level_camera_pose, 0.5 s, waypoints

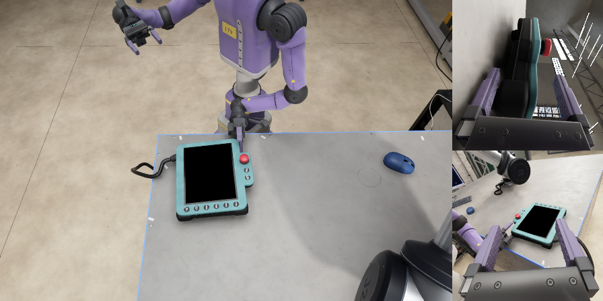R -240 619 841, 57 7 -82, -82 8 -56, 68. L 50 901 671, 0 2 -100, -7 -100 -2, 68. Camera 952, 0 81 58, 100 0 0
R440655460557507418418508444068 L513725418500502400493400498068

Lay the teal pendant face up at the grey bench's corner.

L526716422500503400493400497068
